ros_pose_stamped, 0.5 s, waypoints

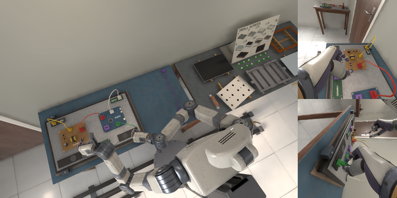R 380 242 76, 74 -4 -68, 12 99 8, 4, tips 15 33 124, 16 60 125, 7 44 65, -10 42 58, -21 41 52. L 459 525 193, 67 -3 -74, 5 -100 8, 18, tips 15 -24 124, 15 -70 125, 6 -43 74, -10 -40 66, -21 -39 59. Base. Camera 198 294 1166, 29 -21 -93, -49 -87 4
right_pose: {position: {x: 0.3796, y: 0.2424, z: 0.0758}, orientation: {x: 0.072, y: 0.912, z: 0.010, w: 0.403}}
right_gripper: {position: 0.0039}
right_thumb: {thumb_x: 0.0154, thumb_y: 0.0333, thumb_z: 0.1239}
right_index: {index_x: 0.0156, index_y: 0.0600, index_z: 0.1249}
right_middle: {middle_x: 0.0067, middle_y: 0.0445, middle_z: 0.0651}
right_ring: {ring_x: -0.0101, ring_y: 0.0424, ring_z: 0.0577}
right_little: {little_x: -0.0214, little_y: 0.0411, little_z: 0.0524}
left_pose: {position: {x: 0.4593, y: 0.5250, z: 0.1925}, orientation: {x: 0.933, y: 0.038, z: 0.358, w: 0.030}}
left_gripper: {position: 0.0180}
left_thumb: {thumb_x: 0.0148, thumb_y: -0.0238, thumb_z: 0.1240}
left_index: {index_x: 0.0151, index_y: -0.0704, index_z: 0.1254}
left_middle: {middle_x: 0.0063, middle_y: -0.0432, middle_z: 0.0739}
left_ring: {ring_x: -0.0101, ring_y: -0.0403, ring_z: 0.0662}
left_little: {little_x: -0.0214, little_y: -0.0393, little_z: 0.0593}
base: {forward: 0.0000, left: 0.0000, turn_left: 0.000}

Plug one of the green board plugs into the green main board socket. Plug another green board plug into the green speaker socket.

right_pose: {position: {x: 0.3818, y: 0.2400, z: 0.0663}, orientation: {x: 0.076, y: 0.912, z: 0.008, w: 0.403}}
right_gripper: {position: 0.0000}
right_thumb: {thumb_x: 0.0186, thumb_y: 0.0615, thumb_z: 0.1122}
right_index: {index_x: 0.0207, index_y: 0.0321, index_z: 0.1127}
right_middle: {middle_x: 0.0068, middle_y: 0.0445, middle_z: 0.0631}
right_ring: {ring_x: -0.0102, ring_y: 0.0426, ring_z: 0.0566}
right_little: {little_x: -0.0214, little_y: 0.0415, little_z: 0.0509}
left_pose: {position: {x: 0.4597, y: 0.5252, z: 0.1922}, orientation: {x: 0.933, y: 0.038, z: 0.358, w: 0.030}}
left_thumb: {thumb_x: 0.0150, thumb_y: -0.0235, thumb_z: 0.1240}
left_index: {index_x: 0.0150, index_y: -0.0698, index_z: 0.1254}
left_middle: {middle_x: 0.0064, middle_y: -0.0432, middle_z: 0.0738}
left_ring: {ring_x: -0.0101, ring_y: -0.0403, ring_z: 0.0663}
left_little: {little_x: -0.0210, little_y: -0.0390, little_z: 0.0590}
base: {forward: 0.0000, left: 0.0002, turn_left: 0.000}
